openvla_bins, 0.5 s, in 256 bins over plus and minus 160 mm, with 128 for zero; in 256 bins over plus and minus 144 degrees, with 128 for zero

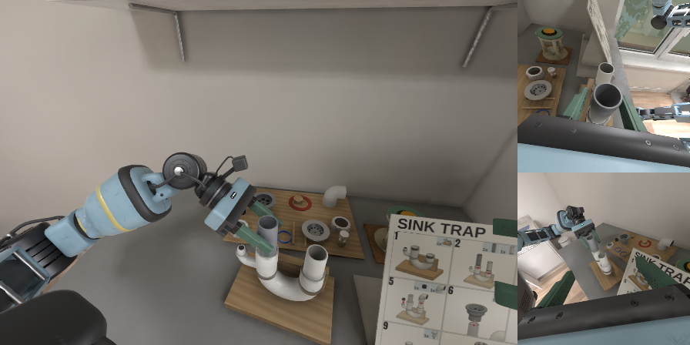R 275 92 236, -68 0 73, 68 -36 64, 110. L 25 123 428, 79 61 4, -35 51 -79, 56. Base. Camera 548, 0 -84 -55

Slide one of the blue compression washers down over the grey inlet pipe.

128 128 128 128 128 128 255 98 101 132 128 125 127 129 128 128 128
